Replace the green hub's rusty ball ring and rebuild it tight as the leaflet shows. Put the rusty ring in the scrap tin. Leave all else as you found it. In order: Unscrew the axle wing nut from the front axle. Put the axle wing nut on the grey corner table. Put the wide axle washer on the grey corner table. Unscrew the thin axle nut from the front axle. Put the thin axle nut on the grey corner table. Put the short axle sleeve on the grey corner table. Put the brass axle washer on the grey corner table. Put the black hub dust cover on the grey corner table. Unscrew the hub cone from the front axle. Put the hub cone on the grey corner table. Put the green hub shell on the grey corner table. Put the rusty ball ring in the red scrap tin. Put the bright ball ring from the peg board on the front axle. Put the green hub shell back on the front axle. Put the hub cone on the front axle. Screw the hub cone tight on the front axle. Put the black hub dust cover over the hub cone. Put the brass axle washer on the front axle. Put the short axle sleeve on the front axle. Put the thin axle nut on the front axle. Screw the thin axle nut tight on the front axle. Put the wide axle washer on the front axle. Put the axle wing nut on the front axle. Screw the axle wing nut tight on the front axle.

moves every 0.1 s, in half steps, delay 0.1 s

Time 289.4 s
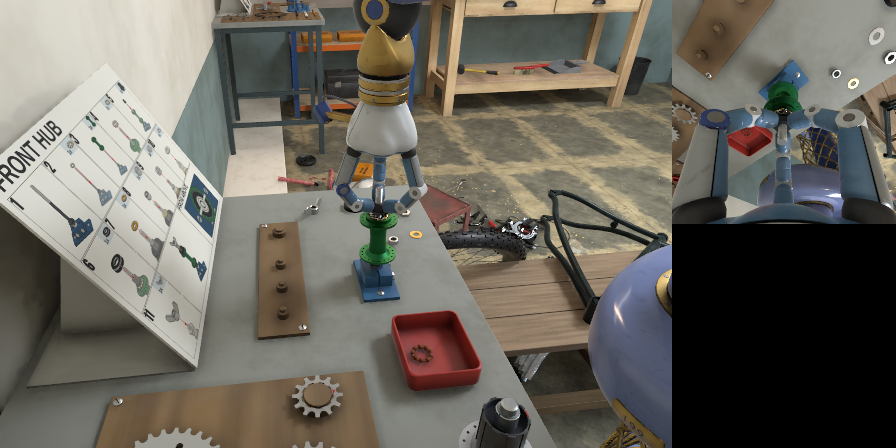C532 R513581392500600500587500549015t500484633i512506632m485506633e575473363

R502500499500378500500t500495500i506503500m496504499
R502496499499378498500t500494499i505503500m496505499
R500494500499378498500t500495500i504503501
R500494500500380500500t500499500i502502501m499502501
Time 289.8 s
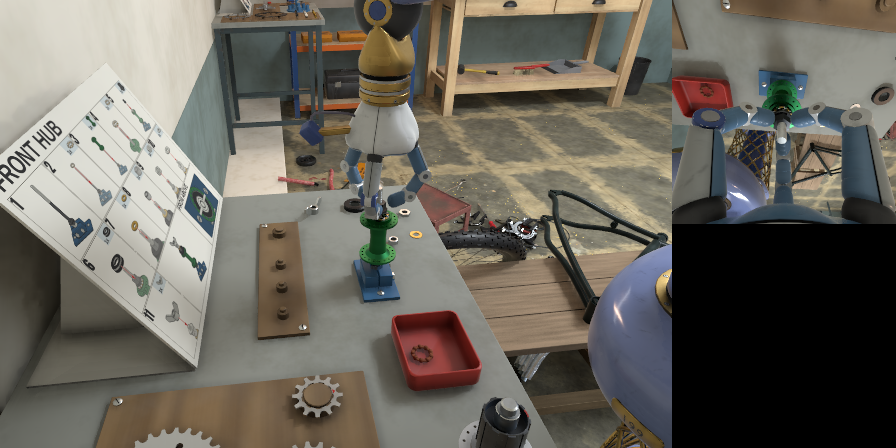C532 R513581392500600500519500598024t500479633i517508632m482509632e576473365

R500494500500378500500
R500496500499378498500e511502521
R500498500499378498500t500501500
R500500500499380498500
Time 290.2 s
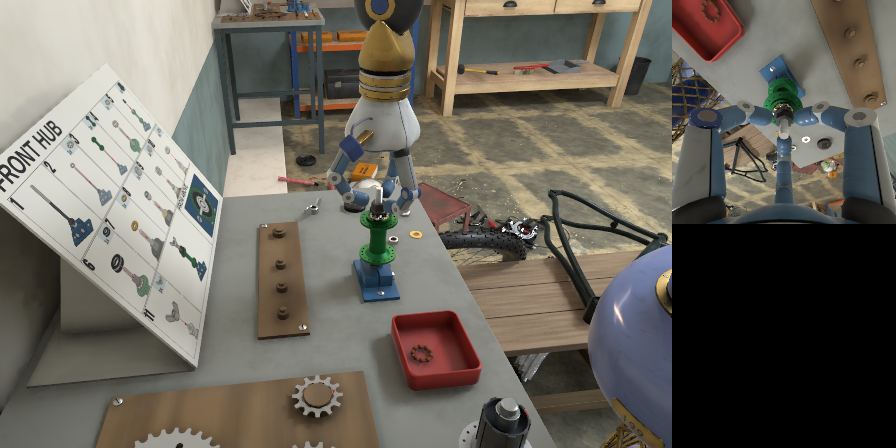C532 R513579392500600500437500577028t500477633i519510632m481511633e578473368

R499500498500380500500
R498500501500380500500
R501500502499378498500
R500500500499380498500
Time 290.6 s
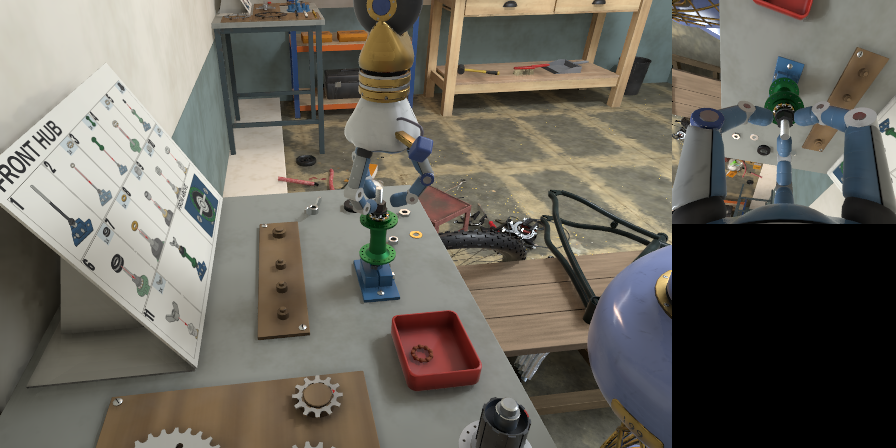C532 R513579392500600500400500501028t500478633i519510632m481511633e580474372

R500500500500380500500
R500500500500380500500e508504525
R502500499499380498500
R500500500499382498500
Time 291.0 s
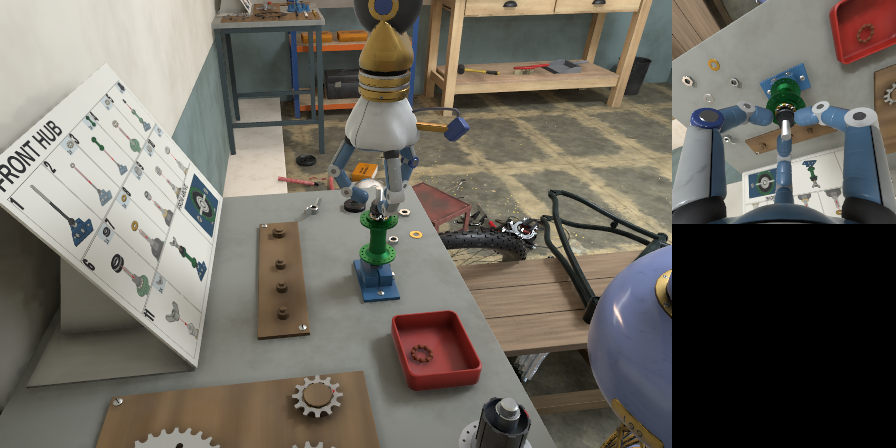C532 R513579392500600500435500424028t500478633i519510632m481511633e581474376

R500500500500378500500
R500500500500378500500
R500500500500380500500
R500500500500380500500e509510533
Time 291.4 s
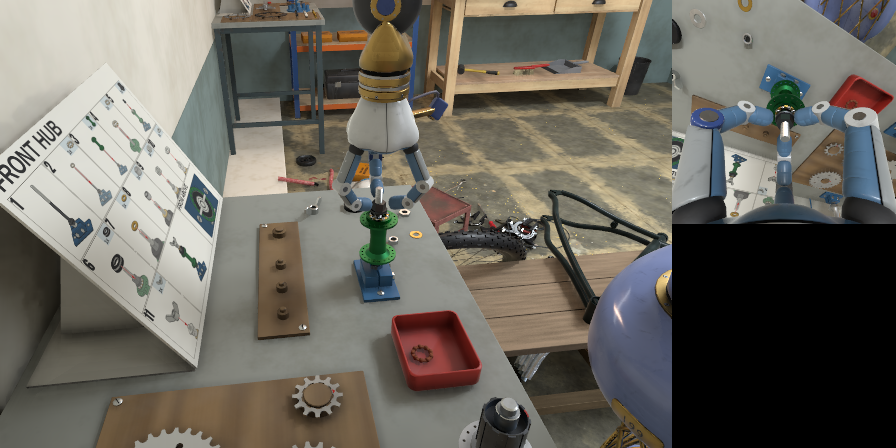C532 R513579392500600500515500401028t500478633i519510632m481511633e582475380

R500500500500378500500t500503500i498499500m503498500
R500500500499380498500t500505500i496498500m504497500
R499502498499386498500i496498500m504497500
R500500500500426500500t500504500i496498500m505497500
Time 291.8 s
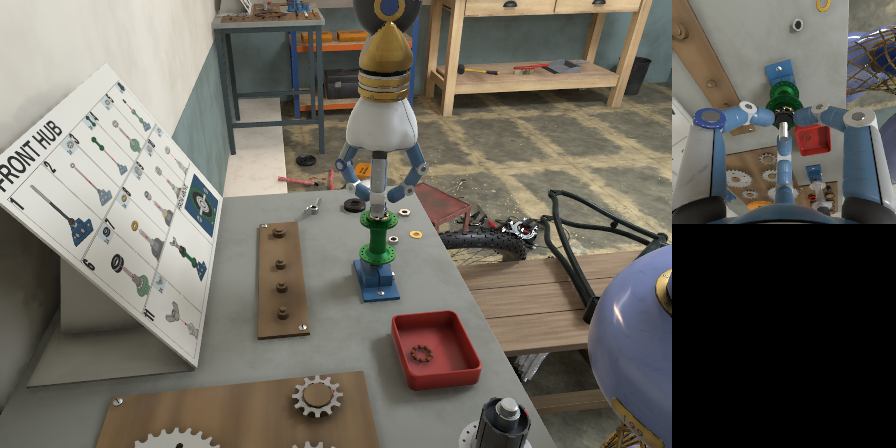C532 R513579392500600500585500448023t500481633i517510632m483510633e584477387

Rt500504500i496498500m505497500
Ri496498500m501500499
Rt500504500i496498500m500500499
R500500500498508501500t500499500i496498500
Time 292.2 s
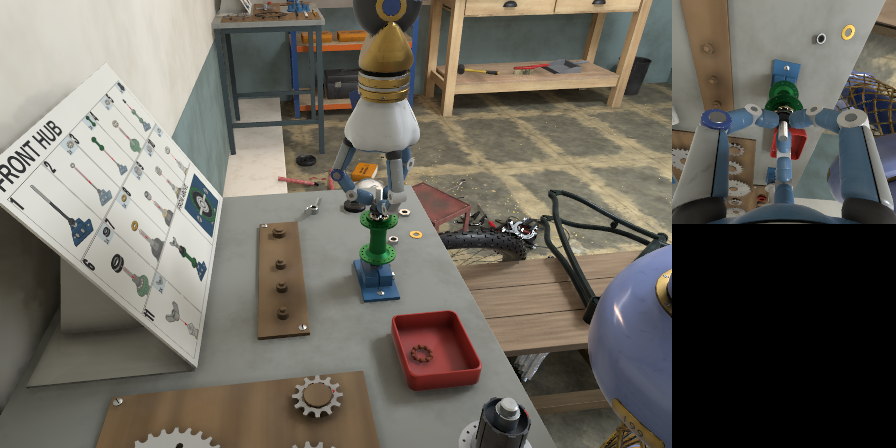C532 R513579392500600501598500478014t500485633i513507633m486508634e585478390

R500500500498550501500t500501498i498498498m505497497
R500502500500596500500t500503497i496497496m507496496
R499502498500618500500
R500500500500622500500i496499498
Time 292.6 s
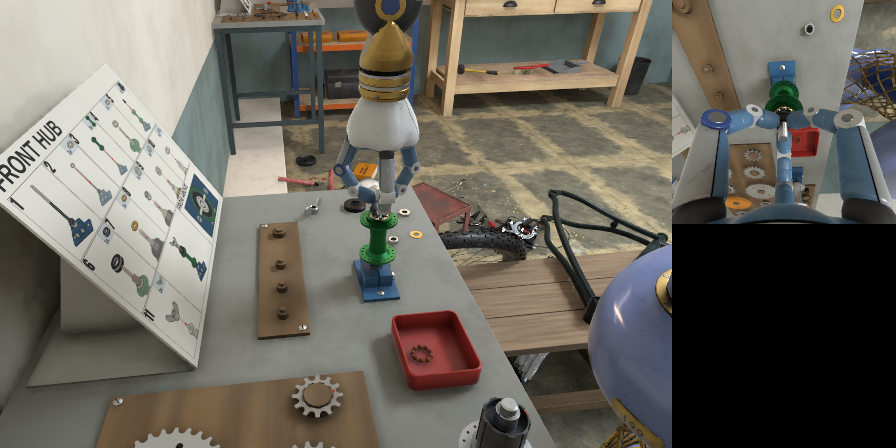C532 R513579392500600500584500446012t500486632i511505632m487508632e584477387

R500500500500624500500m504496498
R498500501502626499500t500502499
R499500503500624500500
R499500503500624500500e493496483
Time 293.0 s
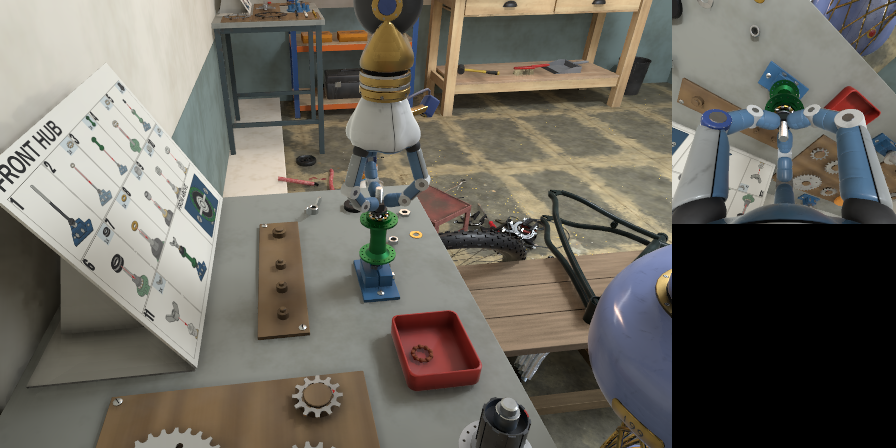C532 R513579391500600500511500401012t500487631i512506632m488508632e582475380

R499500503500626500500
R499500503500626500500m504496497
R499502503500626500500
R499502503500624500500i494498496
